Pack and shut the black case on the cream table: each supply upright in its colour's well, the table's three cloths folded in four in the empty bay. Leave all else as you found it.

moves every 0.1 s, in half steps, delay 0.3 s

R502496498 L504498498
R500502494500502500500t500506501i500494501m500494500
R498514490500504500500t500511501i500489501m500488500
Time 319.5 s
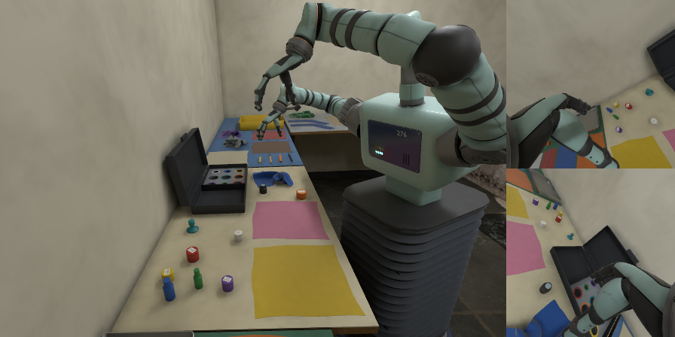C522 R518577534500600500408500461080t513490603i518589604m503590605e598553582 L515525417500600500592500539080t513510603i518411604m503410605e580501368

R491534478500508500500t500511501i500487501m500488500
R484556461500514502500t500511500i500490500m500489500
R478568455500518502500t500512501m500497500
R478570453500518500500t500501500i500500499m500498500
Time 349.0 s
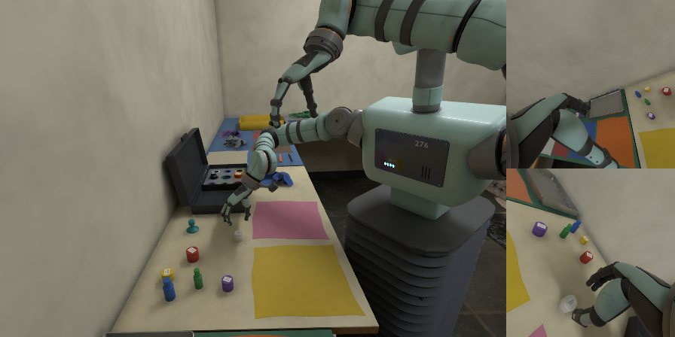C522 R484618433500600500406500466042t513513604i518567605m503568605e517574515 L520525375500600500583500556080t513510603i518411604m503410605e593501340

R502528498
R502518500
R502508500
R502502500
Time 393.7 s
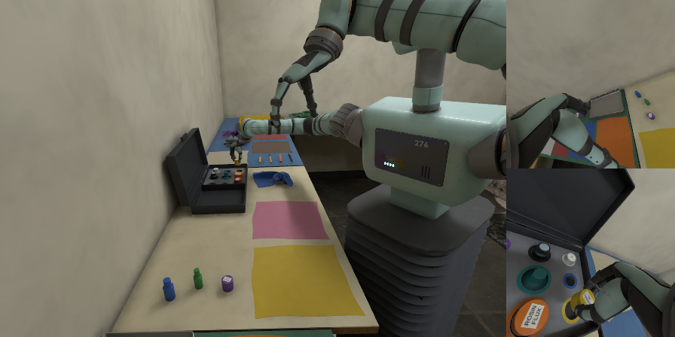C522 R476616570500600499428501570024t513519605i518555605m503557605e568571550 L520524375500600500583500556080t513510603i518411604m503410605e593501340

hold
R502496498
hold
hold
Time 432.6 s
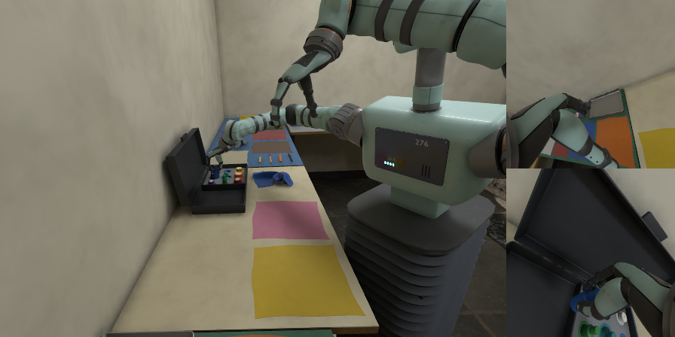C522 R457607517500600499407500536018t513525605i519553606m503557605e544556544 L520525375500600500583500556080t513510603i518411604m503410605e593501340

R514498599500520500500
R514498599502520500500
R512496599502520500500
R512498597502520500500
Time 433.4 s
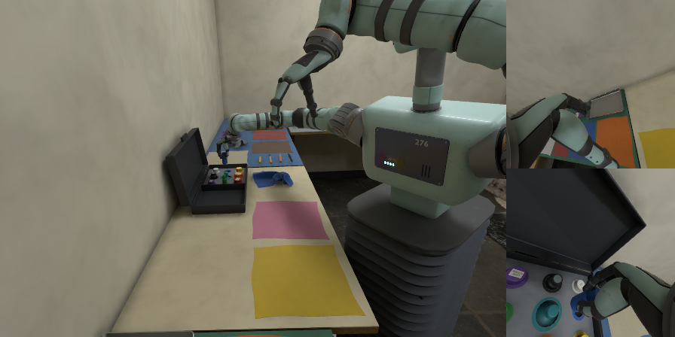C522 R461608561500600499422501563018t513525605i519553606m503557605e555561548 L520525375500600500583500556080t513510603i518411604m503410605e593501340

R502548506
R502528500
R504512498
hold
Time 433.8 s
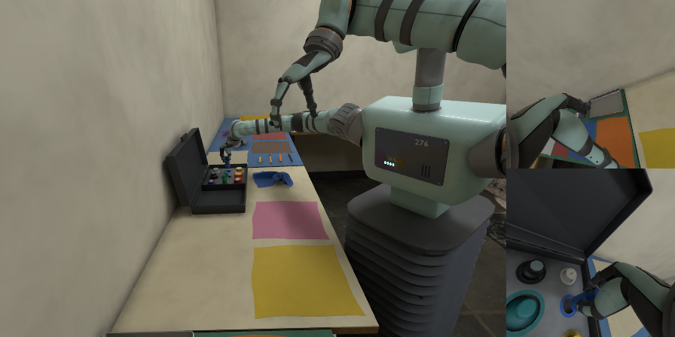C522 R462618571501600500426501567018t514524605i517553606m503556605e554566547 L520525375500600500583500556080t513510603i518411604m503410605e593501339

hold
Rt500514496
hold
hold
R500494498
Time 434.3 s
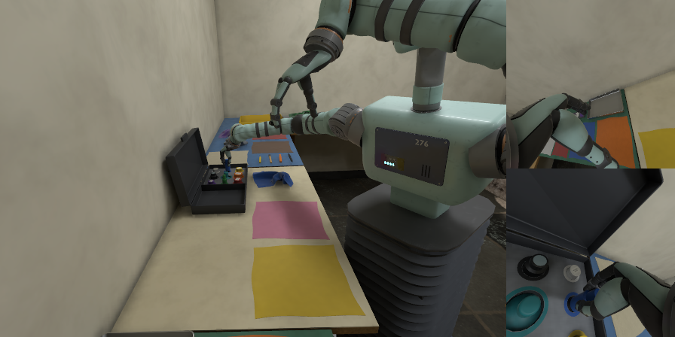C522 R462621571500600500426500567018t515524605i517554606m503556605e554568546 L520525375500600500583500556080t513510603i518411604m503410605e593501339

hold
hold
hold
R502498498
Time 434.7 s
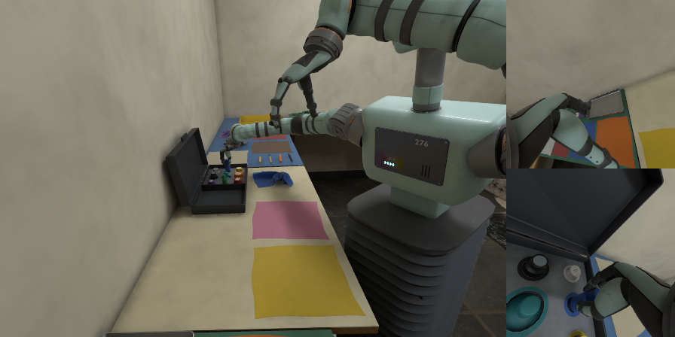C522 R462621571500600500426500567018t514524605i517553606m503556605e553568546 L520525375500600500583500556080t513510603i518411604m503410605e593501339

R502500498t499514496
R500502500
R502504500
R502506500
R504506500
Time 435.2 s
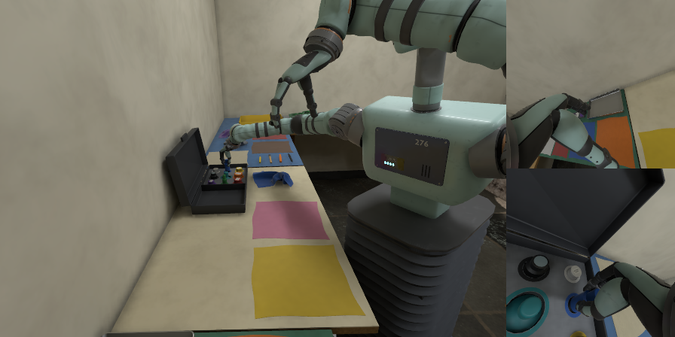C522 R462622571500600500426500567018t514524605i517553606m503556605e553568546 L520525375500600500583500556080t513510603i518411604m503410605e593501339

R504506500
R502506498
R502504498
R502504500
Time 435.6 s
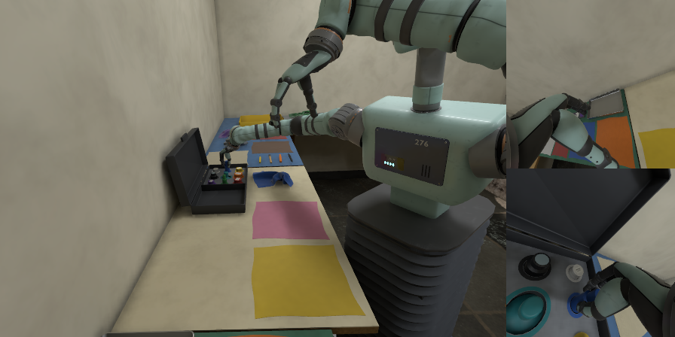C522 R462624571500600500426500567018t512524605i517553606m503556605e553569545 L520525375500600500583500556080t513510603i518411604m503410605e593501339

R504504500
hold
hold
hold
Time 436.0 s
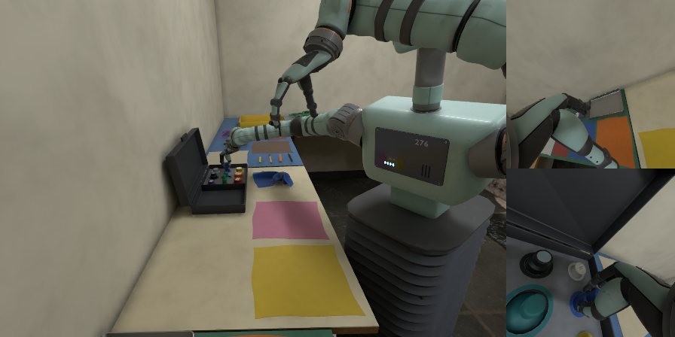C522 R462626571500600500426500567018t512524605i517553606m503556605e552570545 L520525375500600500583500556080t513510603i518411604m503410605e593501339

hold
Rt501512496i500492497m501496498
Rt500505499i500497499m500498499
Rt500499500i500501500m500501500
Ri500501500
Rt500499500i500502500m500502500
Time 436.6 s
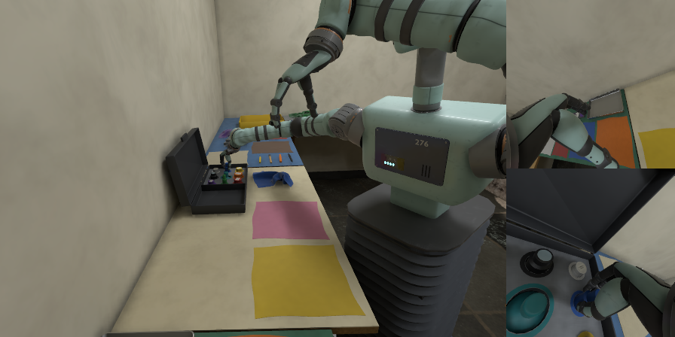C522 R462626571500600500426500567018t512524605i517553606m503556605e552571545 L520525375500600500583500556080t513510603i518411604m503410605e593501340

Rt500498500i500502500m500502500
Rt500495500i499505500m500505500
Rt500494500i500507500m500506500
Rm500503500
Rm501500500
Rt501499500
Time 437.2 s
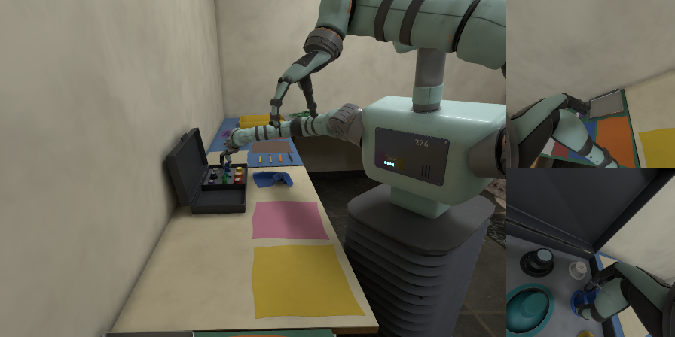C522 R462627571500600500426500567027t512519605i517558606m503561605e552571545 L520525375500600500583500556080t513510603i518411604m503410605e593501340

hold
hold
R502482498t500497500i500503500m500503500
R502462498t500492500i500508500m500508500
R502432496
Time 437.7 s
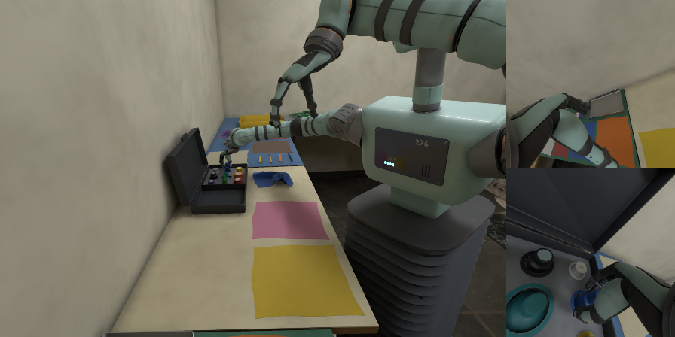C522 R462626571500600500426500567034t513516605i517562606m504562605e552571545 L520525375500600500583500556080t513510603i518411604m503410605e593501339

R504412490500498500500
R506426460500492500500
R507452428500488500500
R508476408500484500500
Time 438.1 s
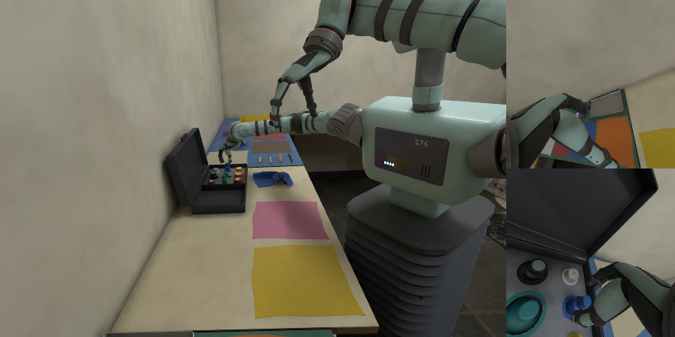C522 R462616571500600500426500567047t513510605i517569606m504569605e553567546 L520525375500600500583500556080t513510603i518411604m503410605e593501339

R506490400498482500500
R506496398498480500500
R508498398500480500500
R508496398498482500500
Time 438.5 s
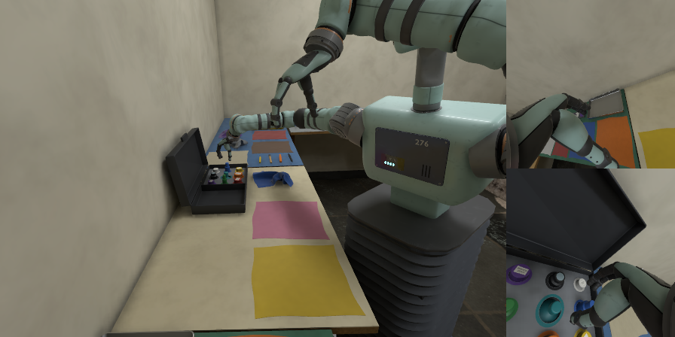C522 R463608554500600501419500559049t513508605i517570606m504570605e556561548 L520525375500600500583500556080t513510603i518411604m503410605e593501340

R508496396498482500500
R508496396498480500500
R508496398498480500500
R506496398498480500500
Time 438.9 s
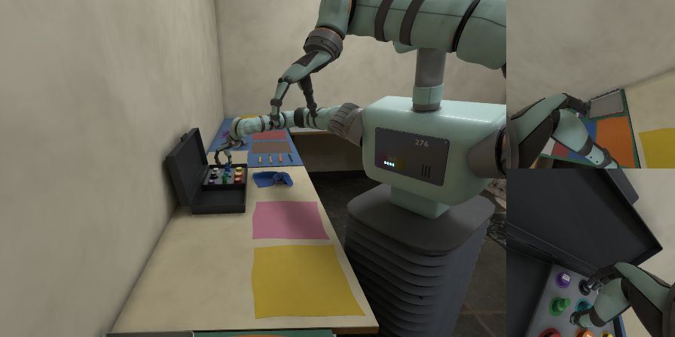C522 R464608532500600501412499547049t513508605i517570606m504570605e555560548 L520525375500600500583500556080t513510603i518411604m503410605e593501340

R508496398498480500500e457474482
R508496398498482500500
R508496398498482500500
R506494398500480500500
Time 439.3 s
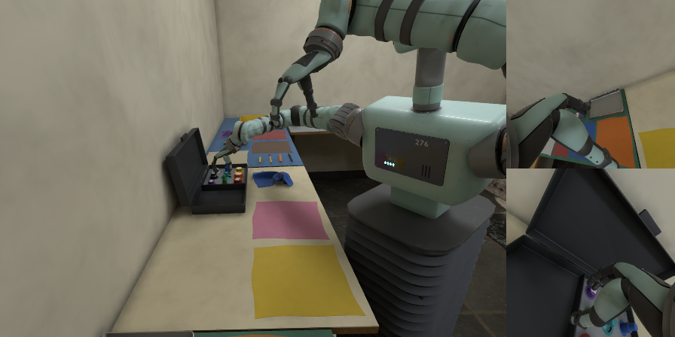C522 R465608510500600500406499534049t513508605i517570606m504570605e549558546 L520525375500600500583500556080t513510603i518411604m503410605e593501340

R508494398500480500500
R508494398498480500500
R508494402498482500500e448506460
R508494404498482500500
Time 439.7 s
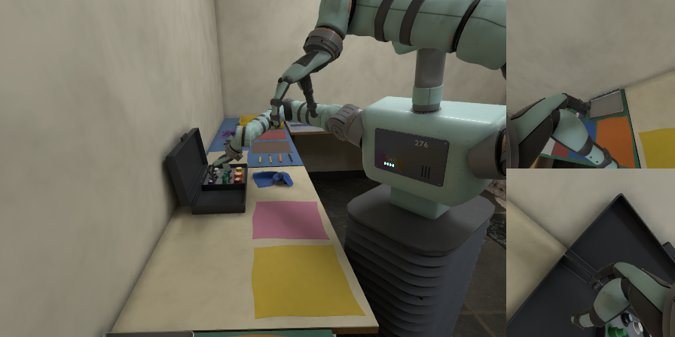C522 R466608488500600501402499520049t513508605i517570606m504570605e539550540 L520525375500600500583500556080t513510603i518411604m503410605e593501340

R510496398498480498500
R516496399498478500500
R526496399498478500500
R536496403500476500500
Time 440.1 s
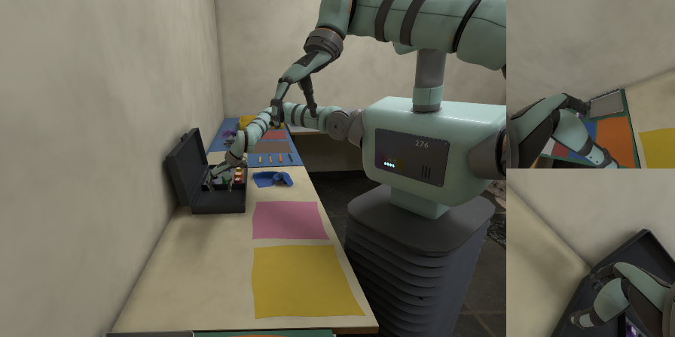C522 R467607469500600501400500508049t513508605i517570606m504570605e527550531 L520525375500600500583500556080t513510603i518411604m503410605e593501340

R540496406500476502500
R540498406498476500500
R540498408498476500500
R540498408498476500500
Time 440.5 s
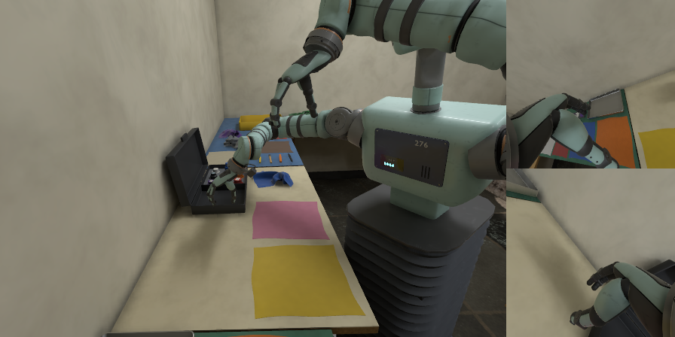C522 R473608444500600501401500489049t513508605i517570606m504570605e518564520 L520525375500600500583500556080t513510603i518411604m503410605e593501340

R540498408498478500500
R540498408500478500500
R540498406500476500500
R540498406498476500500
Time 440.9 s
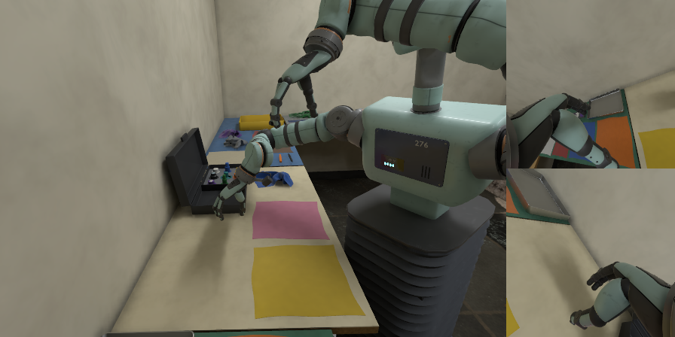C522 R481608424500600500404500471049t513508605i517570606m504570605e512573506 L520525375500600500583500556080t513510603i518411604m503410605e593501340

R540498410498476500500
R537496417500478500500
R531496429500482500500
R522498451498488500500
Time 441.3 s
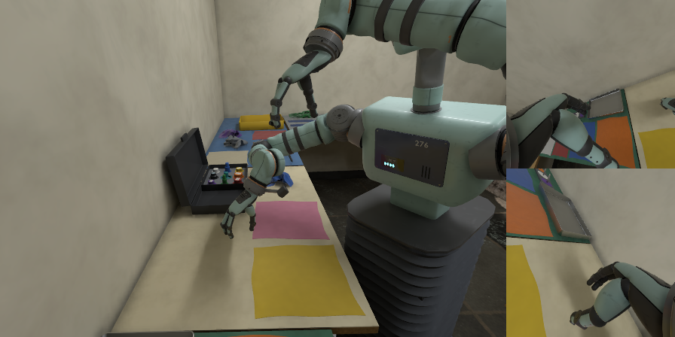C522 R489608403500600500411500455049t513508605i517570606m504570605e508579489 L520525375500600500583500556080t513510603i518411604m503410605e593501340

R515498471498492500500
R508496488
R504496498
hold
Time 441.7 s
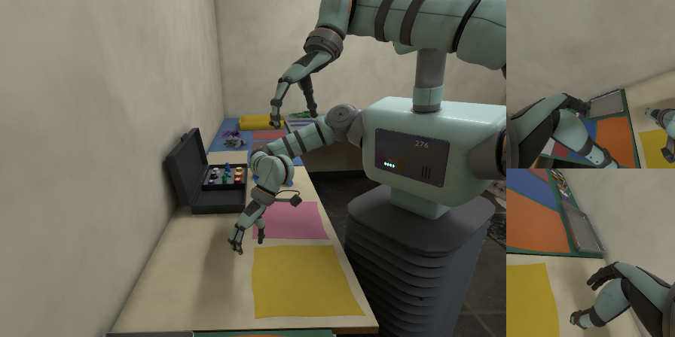C522 R495609390500600501416500445049t513508605i517570606m504570605e507581475 L520525375500600500583500556080t513510603i518411604m503410605e593501340

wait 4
R502498500
hold
hold
hold
B500500497
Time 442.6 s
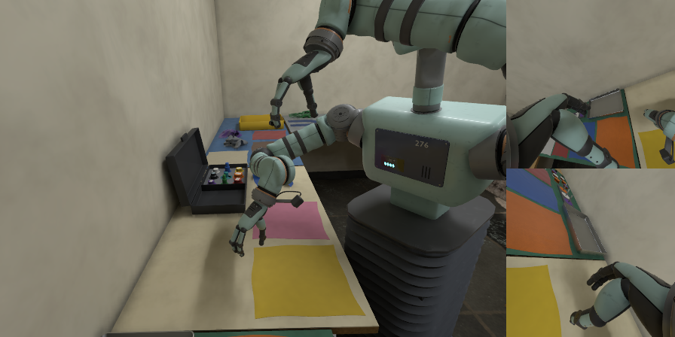C522 R495609388500600500417500444049t513508605i517570606m504570605e507582474 L520525375500600500583500556080t513510603i518411604m503410605e593501340

B501501488
B502503475
B502504462
B502505450
B503506441
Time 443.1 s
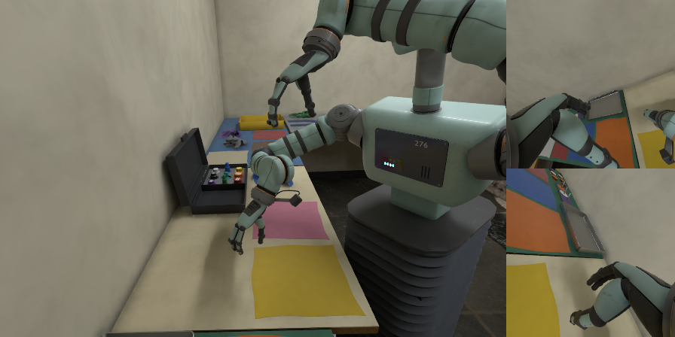C522 R494609391500600500416500446049t513508605i517570606m504570605e508582476 L518524377500600500584500554080t513510603i518411604m503410605e592501340

B504507434
B504507429
B504507426
B504507426
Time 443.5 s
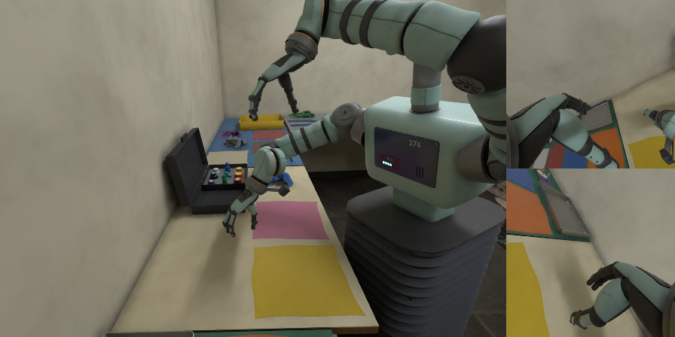C522 R489609411500600500408500460049t513508605i517570606m504570605e515582490 L511524393500600500592500540080t513510603i518411604m503410605e579501344

B504507430
B504506435
B503506442
B503505451
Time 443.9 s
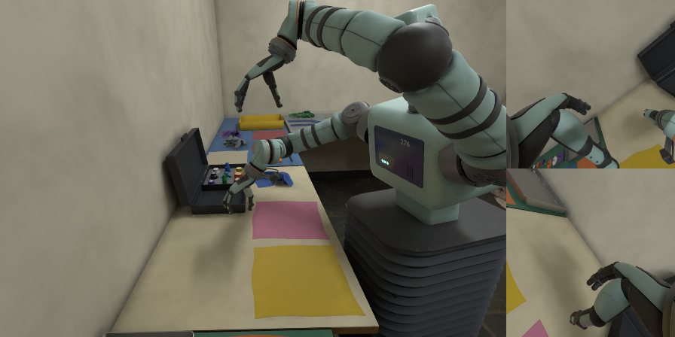C522 R486609435500600500402500479049t513508605i517570606m504570605e530582510 L504525414500600500598500521080t513510603i518411604m503410605e559501354

B502504463
B501502476
B501501489
hold
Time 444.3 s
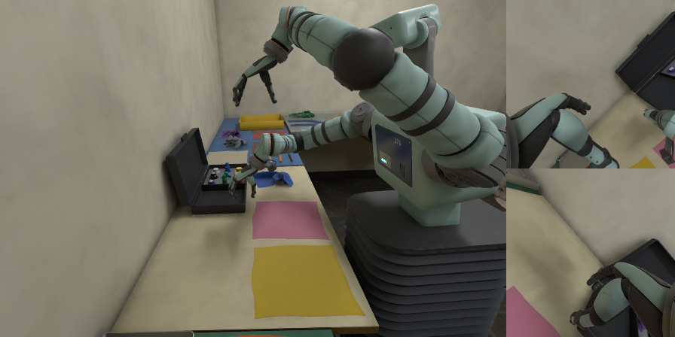C522 R489609460500600500400500498049t513508605i517570606m504570605e545582524 L502525435500600500600500502080t513510603i518411604m503410605e546501364

hold
hold
hold
hold
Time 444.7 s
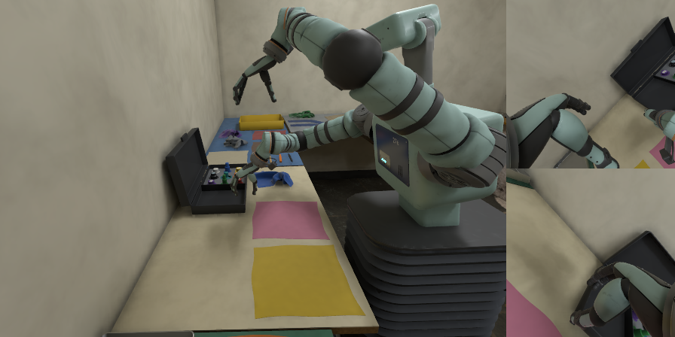C522 R490609463500600500400500501049t513508605i517570606m504570605e549582527 L502525438500600500600500499080t513510603i518411604m503410605e542501368

R504498492 L504508488t500496501i500504501m500504500
R509498480 L507520474t500490501i500510501m500510500
R515498465 L508540452t500489501i500512501m500512500
R520498451 L511558432t500487500i500512500m500512500
R522498443 L513566424t500497500i500499500m500501500
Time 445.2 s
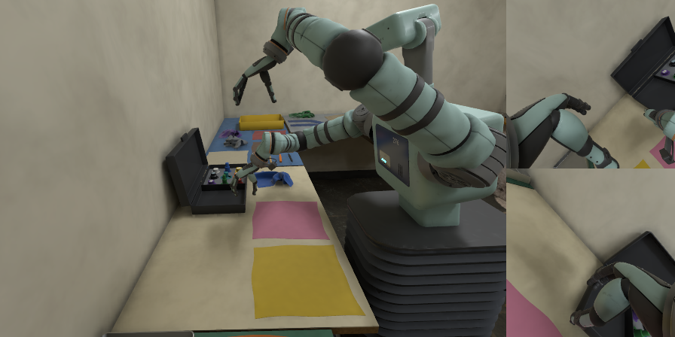C522 R490609463500600500400500501049t513508605i517570606m504570605e548582526 L502525437500600500600500499080t513510604i518412605m503411605e542501366

R522500443 L515568427t500489500i500506500m500504500
R522500445 L515566429t500497500i500501500
R524500447 L513566428t500497500i500503500m500505500e505548428
R524500447 L513566428i500499500m500501500e509552428
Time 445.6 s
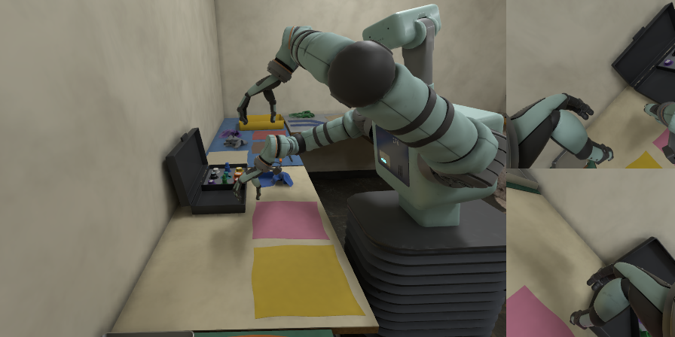C522 R493609453500600500400500501049t513508605i517570606m504570605e545583520 L504538425500600500600500499059t513496605i518425606m504424605e541507351

R522500447 L513568428t501483498i500510499m500505499e515552431
R522500447 L513568428t499500500i500501500m500502500
R522500447 L513566428t500497500i500502500m500503500
R524500447 L513566430t499508500i500498500m500500501
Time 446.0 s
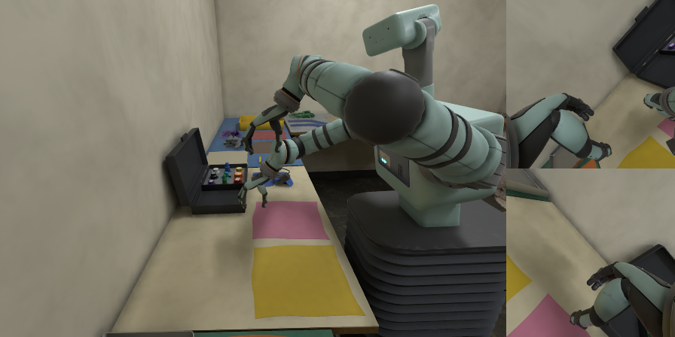C522 R498610442500600500400500501049t513508605i517570606m504570605e542585511 L507553409500600500600500499053t513492605i518426606m504427605e543516335

R528502451 L513566430t500505500
R534506457 L513566430m500499500
R540508464 L515568433
R547512472 L520572439
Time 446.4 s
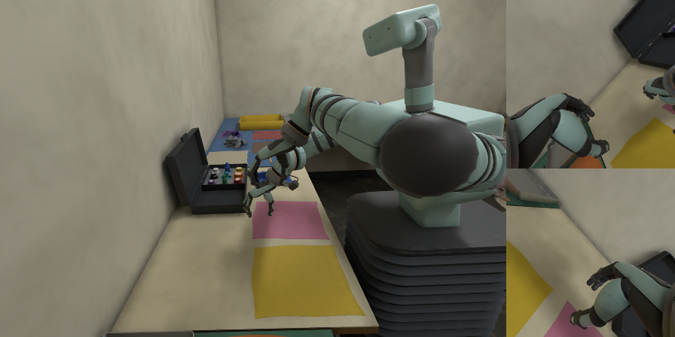C522 R502611431500600500400500501049t513508605i517570606m504570605e539586501 L509567395500600500600500499044t513487605i518430606m504430605e550527319

R551516478 L526576449
R553516482 L534580461
R551516484 L539580474
R538514490 L533564485
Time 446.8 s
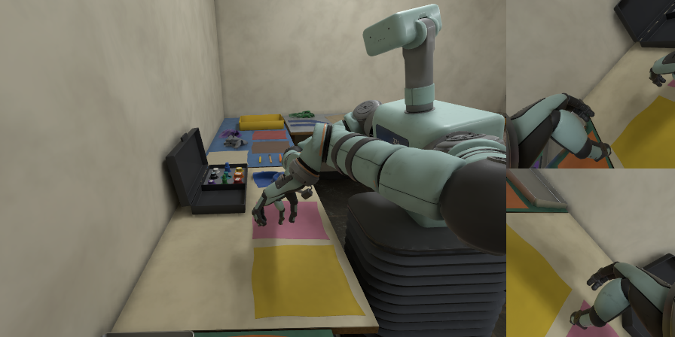C522 R509613422500600500400500501049t513508605i517570606m504570605e539588493 L512583379500600500600500499049t513492605i518430605m504429605e561535307

R526510493 L522544493e515562485
R522508495 L516534495e525610483
R522508495 L518534493500500500500e539634486
R522512495 L523544487e550628494
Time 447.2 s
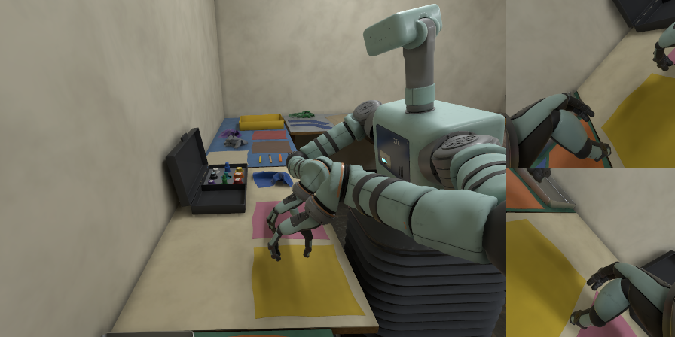C522 R521617417500600500400500501049t513508605i517570606m504570605e542592489 L519602371500600500600500499050t513492605i518430605m504429605e568542302

R522528495 L529566483e556598496
R520540497 L531580485
R512542498 L520580493
R504538500 L510570498
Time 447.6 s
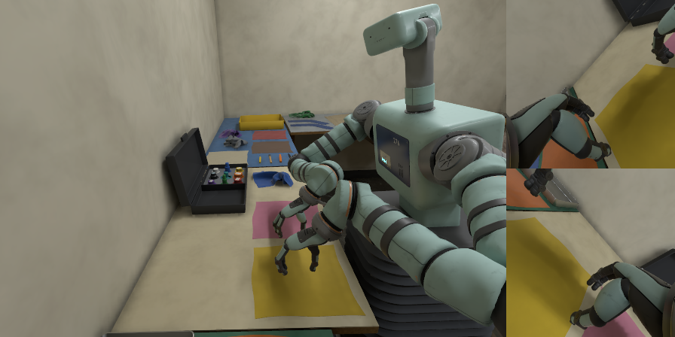C522 R524620416500600500400500501049t513508605i517570606m504570605e543595488 L522609369500600501600500498050t513492605i518430605m504429605e576567299

R502526502 L506548500
R502512502 L504526502
R502504502 L502510502
hold
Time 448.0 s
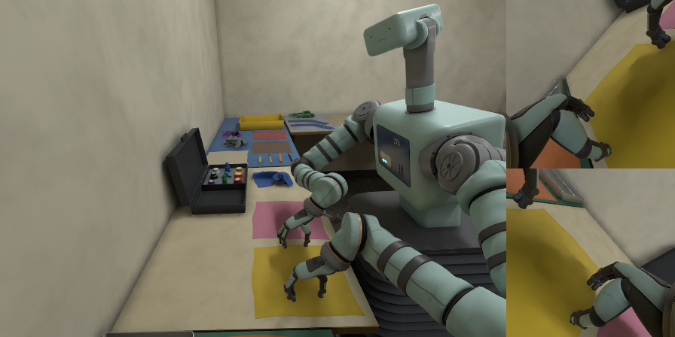C522 R528629415500600500400500501049t513508605i517570606m504570605e546598488 L527626367500600500600500499050t513492605i518430605m504429605e585579300

hold
hold
R502496502
L502494502
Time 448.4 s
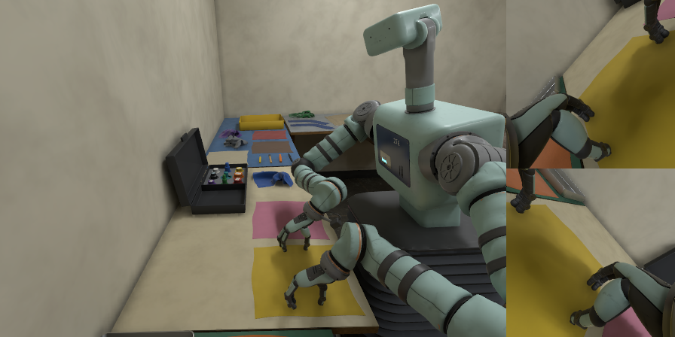C522 R528632415500600500400500501049t513508605i517570606m504570605e546599489 L527632366500600500600500499050t513492605i518430605m504429605e586581300

R502496504 L502492502
R502496506
L502496502
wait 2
R504498500
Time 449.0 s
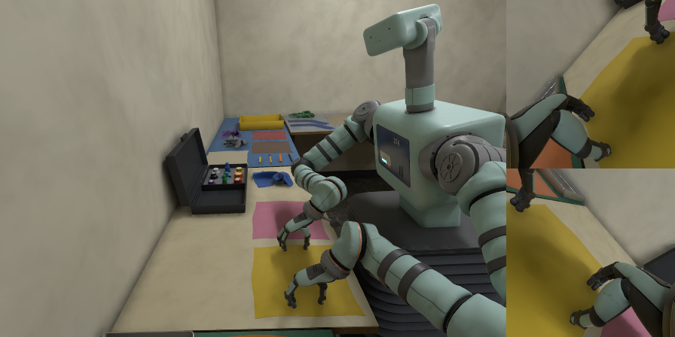C522 R527632415500600500400500501049t513508605i517570606m504570605e546599489 L527632367500600500600500499050t513492605i518430605m504429605e586581300

R504500500 L502498502
R502500502 L502502502
R502502502 L502502502
L502502502
L502502502
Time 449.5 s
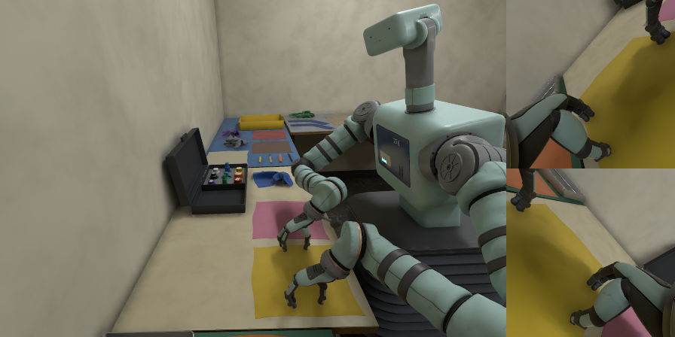C522 R528632415500600500400500501049t513508605i517570606m504570605e546599489 L527632367500600500600500499050t513492605i518430605m504429605e586581300

R502498502 L502502502
R502500502 L502502502
hold
L502500500
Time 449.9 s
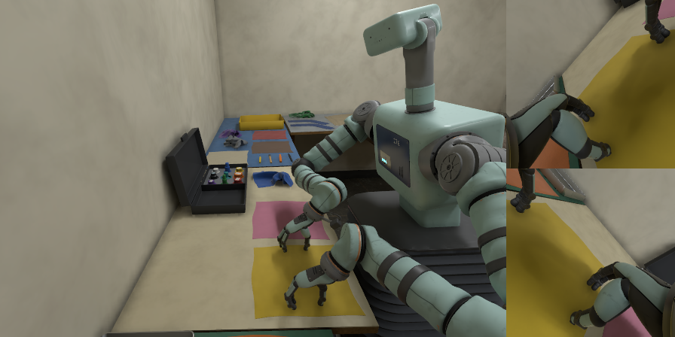C522 R528633415500600500400500501049t513508605i517570606m504570605e546599489 L527633367500600500600500499050t513492605i518430605m504429605e586582300

R500498500
Lm500501500
hold
R502498502
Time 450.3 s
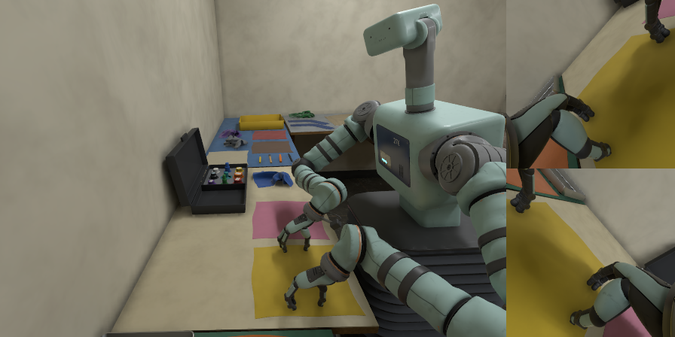C522 R528633416500600500400500501049t513508605i517570606m504570605e546599489 L527634367500600500600500499050t513492605i518430605m504429605e586582301

Li500499500m500501501
R502500502
L502502502
R502500502
L502502500
R502502502
Ri501500499
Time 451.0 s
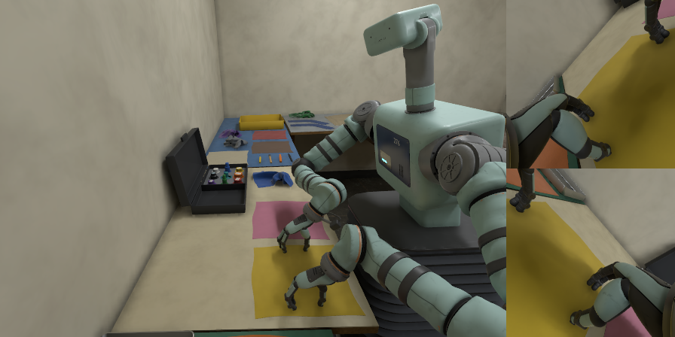C522 R528634415500600500400500501049t513508605i517570606m504570605e546599489 L527634367500600500600500499050t513492605i518429605m503429605e587582301

Rt500499499m500501500
hold
Rm499501501
Ri500500501
hold
Rt500505501i500496501m500497501 Lt500497500i500503500m500504500
Rt500506501i500495500m500495501 Lt500495500i500505500m500505500
Rm500495500
Rt500504500i500495500m500495500 Li500505500m500505500
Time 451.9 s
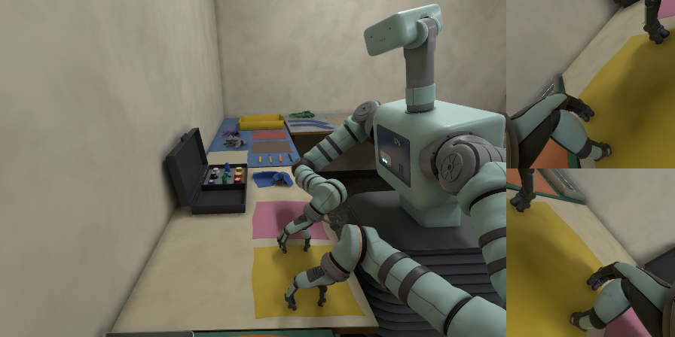C522 R528634415500600500400500501050t513507604i518570605m503570605e546599489 L527634367500600500600500498050t513492605i518429605m504429605e587582301

Rt500504500i500495500m500495500 Lt500496500i500505500m500505500
R502500500i500494500m500495500 Lt500496500i500505500m500505500
Rt500504500i500494500m500495500 Lt500496500i500505500m500505500
R502502502t500505500i500494500m500495500 Lt500495500i500505500m500504500
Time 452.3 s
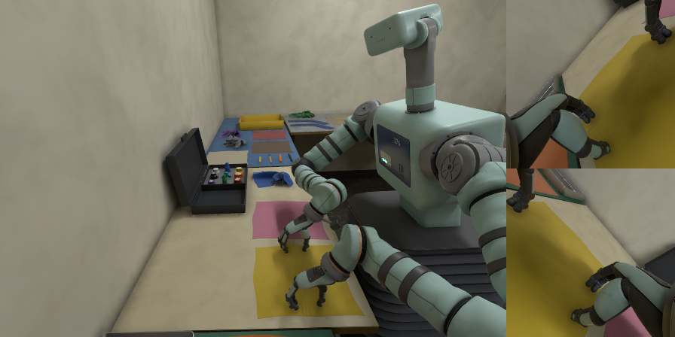C522 R528634416500600500400500501041t513512605i518565606m503566605e546599489 L528634367500600500600500498042t513489605i518434605m504434605e586582301

Rt500505500i500494500m500495500 Li500505500m500504500
Rt500505500i500494500m500495500 Lt500495500i500505500m500504500
Rt500506500i500494500m500495500 Lt500495500i500505500m500504500
Rt500506500i500494500m500495500 Lt500495500i500505500m500504500
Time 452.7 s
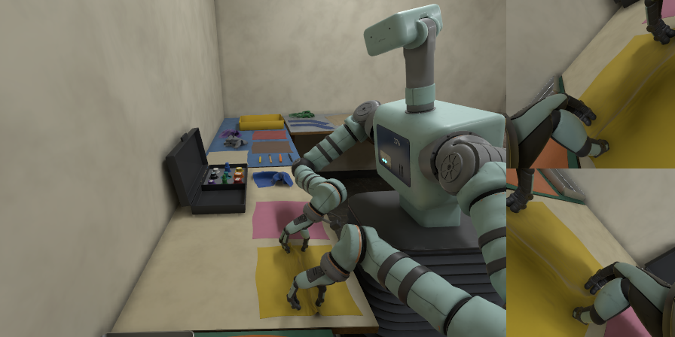C522 R528634415500600500400500501031t513515605i518559606m503560605e546599489 L527634367500600500600500499034t513486605i518439605m504440605e586582301

Rt500506500i500494500m500495500 Lt500494500i500505500m500504500
Rt500506500i500493500m500495500 Lt500494500i500505500m500504500
Rt499507499i500493499m500495500 Lt500494500i500505500m500504500
R502500502t499507499i500493499m500495500 Lt500494500i500506500m500504500
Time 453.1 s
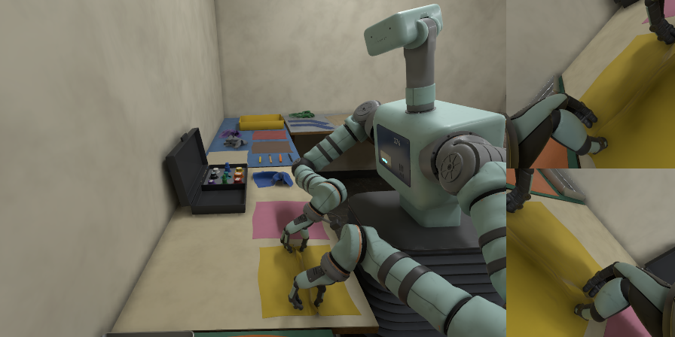C522 R528633415500600500400500501020t513521605i518553606m504553605e546599489 L528633367500600500600500499025t513482605i518444605m504445605e586582301

Rt499506499i500494499m500495500 Lt500493500i500506500m500505500
R502502500t500505500m500495500 L500500500t500493499i500506499m500505500
Rt500505500i499496499m500495500 L502502500t500492499i500507499m500505500
Rt500505500i499496499m500495500 Lt499492499m500505500
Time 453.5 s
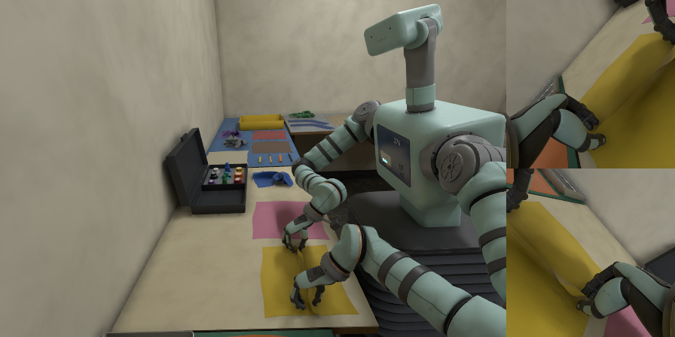C522 R528634415500600500400500501006t513527605i518545605m504547605e546599489 L528633367500600500600500499014t513477605i518450606m504450605e586582301

R500502502t500501500m500495500 Lt499498499i500506499m500504500
R500502502t501512496i499493497m500496498 Li500501500m500505500
Rt503529487i498483491m501491494 Lm500505500
Rt506541475i497475484m501487491 L502502500m500505500
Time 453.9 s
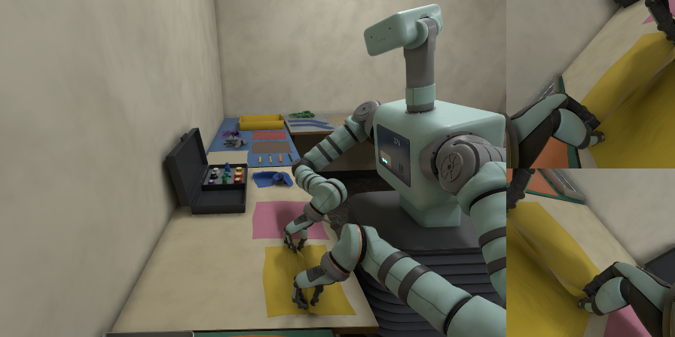C522 R528633415500600500400500501001t513529605i518542605m504543606e547599489 L527633367500600500600500499006t513474605i518455606m504454605e586582301

Rt507542473i497473483m502486491 Lt500488497i499506498m500502499
Lt502472489i498517492m500506495
Lt505460478i497525485m501510492
Lt505460476i497525484m501512492
